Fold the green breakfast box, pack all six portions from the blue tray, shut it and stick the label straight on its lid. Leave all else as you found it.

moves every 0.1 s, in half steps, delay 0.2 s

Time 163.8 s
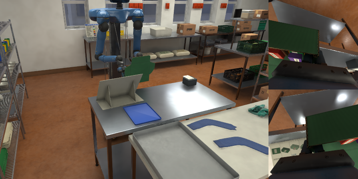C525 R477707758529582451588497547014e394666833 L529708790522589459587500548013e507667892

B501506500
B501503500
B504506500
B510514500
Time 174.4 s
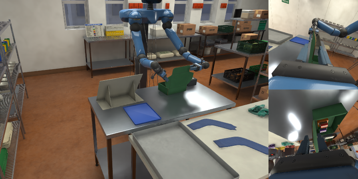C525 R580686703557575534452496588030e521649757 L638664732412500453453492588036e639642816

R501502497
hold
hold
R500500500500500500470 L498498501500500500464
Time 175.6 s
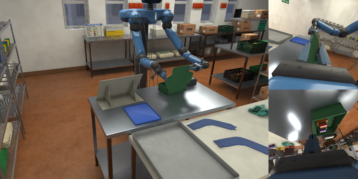C525 R580686702557574535452496588003e521648757 L638664732412500453453491588026e639642817

hold
L501500502497498499500
L496500506482498491500
L493500513463500480500
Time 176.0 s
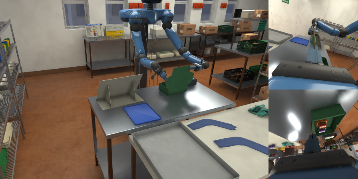C525 R580686702557574535452496588002e521648757 L638664731412500453453491588002e639642817

L491504518444500470500
L489506519430500464500
L489512519424500460500
L489516519418500458500
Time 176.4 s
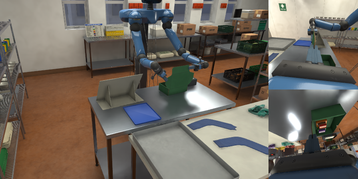C525 R580686702557574534452496588002e521649757 L637664734412500453454521586002e637646820

L490520516418500456500
L494522514418500458500
L496526509418500458500
L496528506418500456500
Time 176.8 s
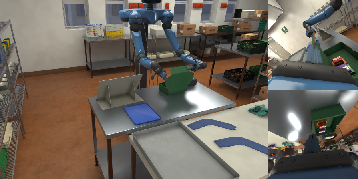C525 R580686702557574534452496588002e521649757 L634667738412500453470577556002e634650824

L499528503418500456500
L501528497420500457500
L504526494420500457500
L504526491420500457500
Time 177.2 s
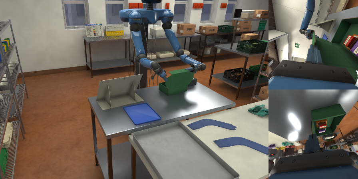C525 R580686702557574534452496588002e521649757 L634673740412500453500600499002e634651824

L507522487424498460500
L506516486433498464500
L504510491457500477500
L503504496481500489500
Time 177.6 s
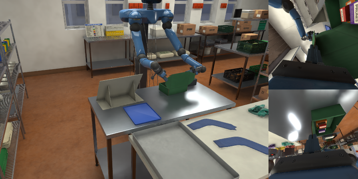C525 R580686702557574534452496588002e521649757 L635679738412500453530578444002e637646820

L499496503512500505500
L496490509538500521500
L493484513554500531500
L493480513561500536500
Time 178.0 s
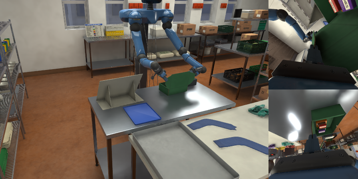C525 R580686702557574534452496588002e521649757 L635680737412501452536566434002e639644818

L494486510541502529500
hold
L497498504502502508500
hold
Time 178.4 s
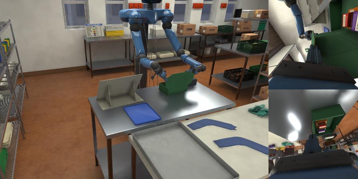C525 R580686702557574535452496588002e521649757 L634677739413503452522591465002e635649823

hold
L496490504526502520530
L497482508551502535500
L506480513554502536500
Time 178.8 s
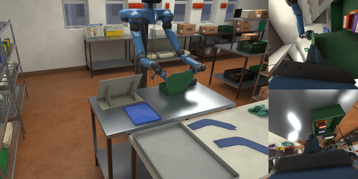C525 R580686702557574535452496588002e521648757 L634676739413502451521592467002e634650823

L522482516544504529500
L549490522517506507500
L568500528487508482500
L556504523464516460500
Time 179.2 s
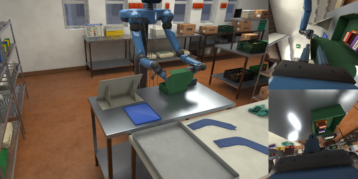C525 R580686702557574535452496588002e521649757 L636673741412501452499600503032e635650825

L531506513452522444500
L520506508443524435500
L516506505441524431500
L515506504446524438500
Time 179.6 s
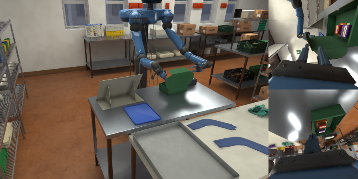C525 R581686702557574534452496588002e521649757 L648674746410515460525595480032e644642821

L517506503453524443500
L521506501459524440500
L520506499460524438500
L520504499455524438500
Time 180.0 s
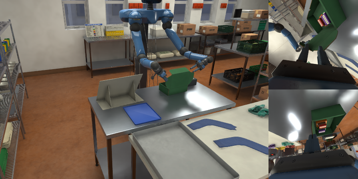C525 R581686702557574534452496588002e521649757 L652675747417543464555557440032e642644822

L519504497453524438500
L515508495459524445500
L510510493470522454500
L504506496485514474500
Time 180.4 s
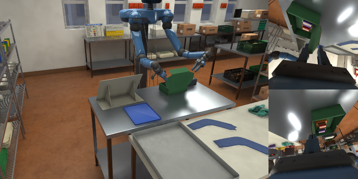C525 R581686702557574534452496588002e521649757 L656676747437566459558504418032e637650826

L502502499
hold
hold
L501512488510502506500
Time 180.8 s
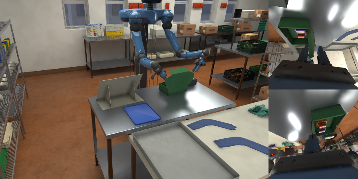C525 R581686702557574534452496588002e521649757 L658678746448573456546481414032e634652827

L498524479521504512500
L489528479521504512500
L482526487517502507500
L483520493511500504500
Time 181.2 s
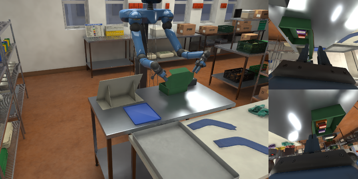C525 R580686702557574534452496588002e521649757 L658681743444574463546490412032e636648823

L487512496505500502500
L495506498503500501500
hold
hold
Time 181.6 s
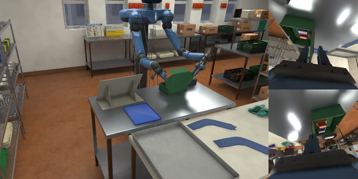C525 R580686702557574535452496588002e521648757 L654685741440574470545500411032e637645819

R496498502497504499500 L497500499500500500468
R492498506494508496500 L493500499500498500500
R489498514494520496500 L489498505497484499500
R490498521494532496500 L488498515495468498500
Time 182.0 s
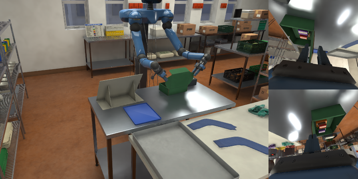C525 R580686702558574533453497588002e520649758 L654686741440574470545501411032e637645818

R490500530494546496500 L483500524493454499500
R491502536493558495500 L479500529492442497500
R494502541493564495500 L474502529490434498500
R498504541495566494500 L472504525491432500500
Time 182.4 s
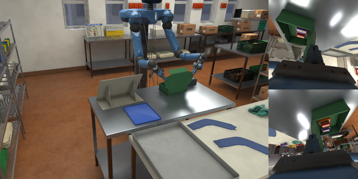C525 R578686706565574515476502597002e515659772 L652686743449574456564498423003e629655828

R504506538496568491500 L470504520490434503500
R507508537496568491500 L469506514490434503500
R509506536496566491500 L468506512490434503500
R513508534496564488500 L469506509488434504500
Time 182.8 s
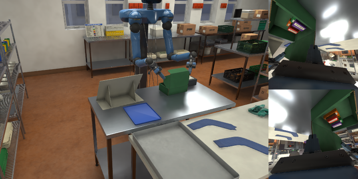C525 R577687715567570476527507596002e508669799 L646687749479570432593493465002e609667848

R515508530496562488500 L470506506489438505500
R518508527498558487500 L471506501489442505500
R518508522498552487500 L475506499489446505500
R518508518496548488500 L479506497487452506500
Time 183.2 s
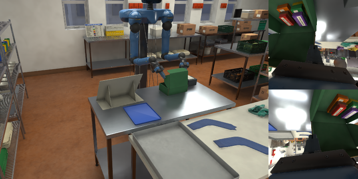C525 R580688722552564443571505570002e500670815 L639688751515564424599495516002e596670865

R512510519494538487500 L481510503487464505500
R505514518491524487500 L484514508485476501500
R496520520489512488500 L486518516483486497500
R490526521486504489500 L488524521484496495500
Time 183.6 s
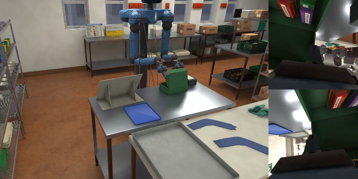C525 R583690727533557425592499540002e498670815 L634689751541557429586501550002e595670870

R487532522484498490500 L490530525483502493500
R484540522484496490500 L491536527482502491500
R485546519483494493500 L494542523483504488500
R488548515483494493500 L495544521483506488500
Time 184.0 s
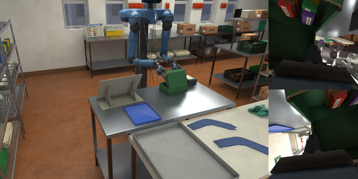C525 R582694731534542416593496536002e491669818 L631693755547542422584505554002e594669880

R491540509488496495500 L496536513490504494500
hold
L502510499503500501500
hold
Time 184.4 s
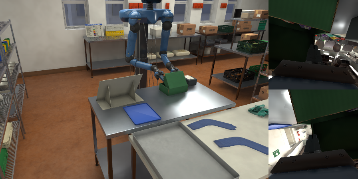C525 R579701735540526412591496540002e486668820 L629700759547526416587505550002e593667886

L501506497504500503500
hold
hold
R500510496505498502540
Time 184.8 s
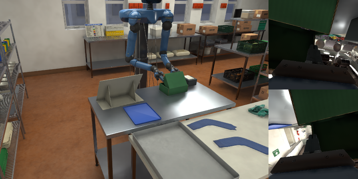C525 R579701735540525412591496540002e486668820 L629700760547526415587505550002e593667886

R500510496505498502540
R500510496505500502540
R500510496505500502540
R500510496505500502540
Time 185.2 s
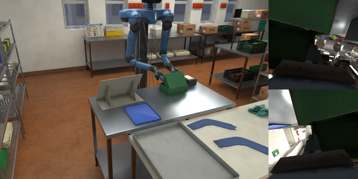C525 R579701735541526412591496541002e485668820 L629700760547526416587505550002e593667886

R500502496503500501540
R499500498503500501540
R499500498503500501534
hold
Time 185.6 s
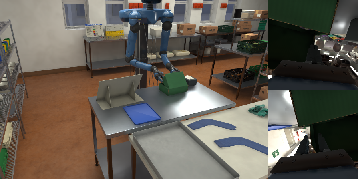C525 R579702735540527413591496541040e486668820 L629700759547526416587505550002e593667886

L502506499
hold
hold
R500500500
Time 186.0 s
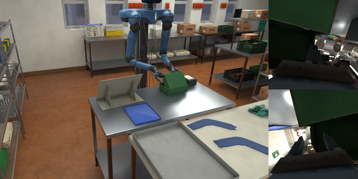C525 R579702735540528413591496541074e486668820 L629700759547526416587505550002e593667886

R479490520501498502500
R449478546503496505500
R425480533510496511500
R417488499520498512500
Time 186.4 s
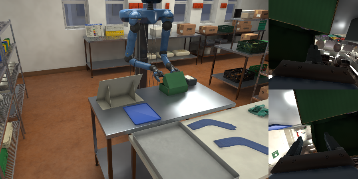C525 R576701738541529413591496542074e483668821 L629700759546526416587505549002e593667886

R430492481521494514500
R467488483513484516500
R495486487506474517500
R503486487504472516500
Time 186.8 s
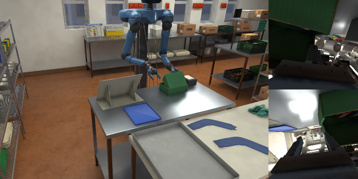C525 R560697739541544420589500546074e473663833 L629700759547526416587505550002e593667886

R504486489504472516500
R507486492505466518500
R516482492503458519500
R523478493501452520500
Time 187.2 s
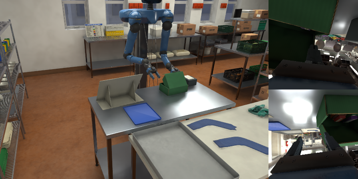C525 R561694736551552432576509564074e479663839 L629700759547526416587505549002e593667886

R528476493500446522500
R531472491499434530500
R533466490499424534500
R533464490500420536500
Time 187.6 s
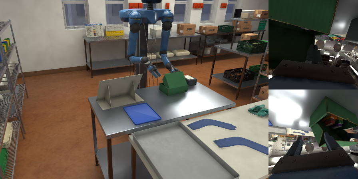C525 R566689735564562455544518588074e490667833 L629700759547526416587505549002e593667886

R534468492502420535500
R541470497507422532500
R555476506516432528500
R579492523528460515500
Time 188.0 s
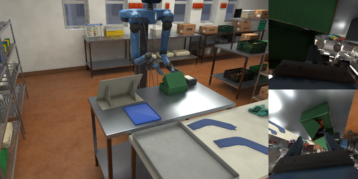C525 R573682733562579494481522596074e505670806 L629700759547526416587505549002e593667886

R595508537536486504500
R596514544538498501500
R588518541538500503500
R564530535531500513500
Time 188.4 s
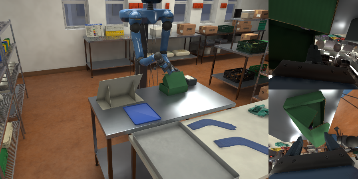C525 R591681739552581527455499589074e518664786 L629700759547526416587505549002e593667887

R539534528523500520500
R517522516511500512500
hold
R499506503501502502500
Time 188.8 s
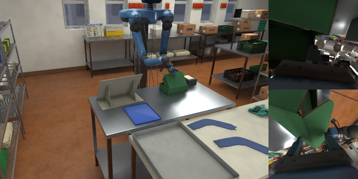C525 R603686746544578544455476586075e528660780 L629701759546526415587505549002e593667886

hold
hold
L502504499503500501525
hold
hold
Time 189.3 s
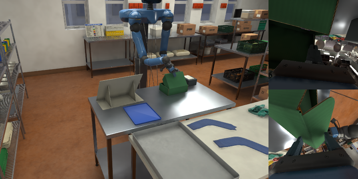C525 R603686746544579544456476587075e528660780 L629701759546526415587505549002e593667886

hold
hold
hold
hold
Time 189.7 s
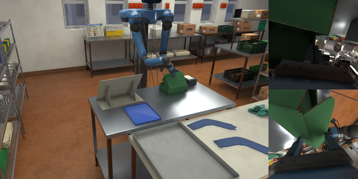C525 R603686746543579544456476586075e528660780 L629701760546527415587505549015e593667886

hold
L498498505
L493492526501502497500
R497502504498500501500 L489488546503504496500
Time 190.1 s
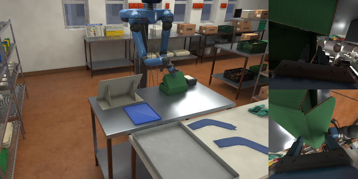C525 R603687746543579544456476587075e528660780 L629701759546527416587505549027e593667886

R496508509491498500500 L486486552
R494514514485498501500 L491486549502502499500
R496516513483498502500 L512492541508500503500
R496514511486498503500 L532496533513500507500
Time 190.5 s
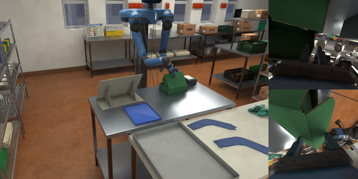C525 R603688747543580542456478587075e528661782 L627699767545528415588503548027e593665895

R497514508487500502500 L539496528515500508500
R496514509487500502500 L537496524514500506500
L522498516509500504500
hold
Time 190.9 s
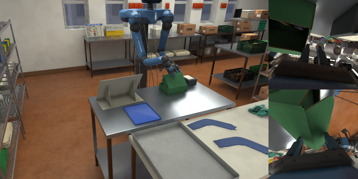C525 R602691750542585532455488589075e525663787 L632698776544537418588502548027e586663900

R500502500 L500500500
hold
hold
hold
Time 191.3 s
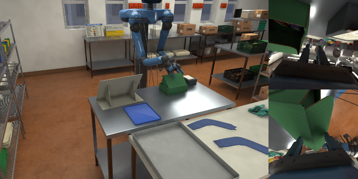C525 R602692750541586529455491589075e524664788 L635697778543541419588502548027e584662900

R498516505478500500475 L510496502505500502500
R497532508453500497500 L516494505513500504500
R498534505445502492500 L519490506514502506500
R501532502442502491500 L517490507514502506500
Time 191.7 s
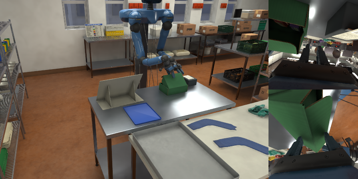C525 R601694751542589519455502589075e523665791 L636697778542544421588502548027e583663899

R501524497447504493500 L517492507514502506500
R502518495455506496500 L518492504514502506500
R504514494467508501500 L520492504515502508500
R504514498475508504500 L520492504515500508500
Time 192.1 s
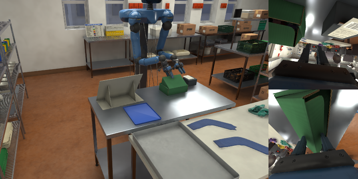C525 R601700751547587482458540582050e512669805 L640695780539554425588501547027e581664895

R501520502479508502500 L520492504514500506500
R499526503477506498500 L519492506514502506500
R497528504476506496500 L519490506514502506500
R498526505479504497500 L516492505514500506500
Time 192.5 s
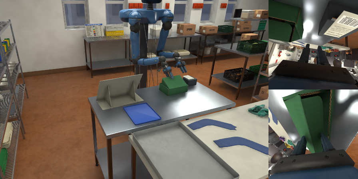C525 R601704751544582462462555575050e507670810 L644693781535564432589501546027e581666889

R499516503487502497500 L511496504
L505498502503500501500
hold
hold
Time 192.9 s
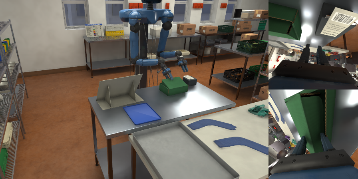C525 R601708752544575451465565568050e502670812 L647692782532571437589500545027e583667883

R496498509527502518530
R491494518553506534500
R493496521556506539500
R493506521545504540500
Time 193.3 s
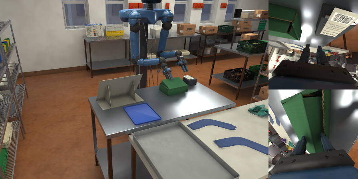C525 R600707753537584461461552576050e505670811 L647692782532571437589500545027e583667883

R493516517525504532500
R491526513510504524500
R492530511503502514500
R496528506
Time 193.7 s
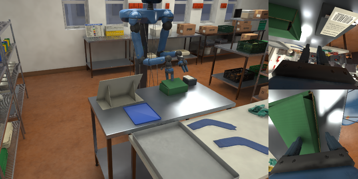C525 R599709757511598484455520587080e521667802 L647692782532571437589500545027e583667883

R497522504
R498516501
R500510500
R499498498502502499500
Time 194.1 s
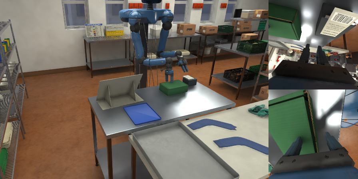C525 R598715758508598484455518588080e522667802 L647692782532571437589500545027e583667883

R495468489502512499500
R490440476504526500500
R480448456506548499500
R469472439508566498500
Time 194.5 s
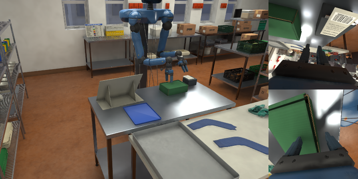C525 R597710757507599485461517591080e522667802 L647692782532571437589500545027e583667883

R466484432508574498500
R466486432508576498500
R467488434507576496500
R467486434507576496500
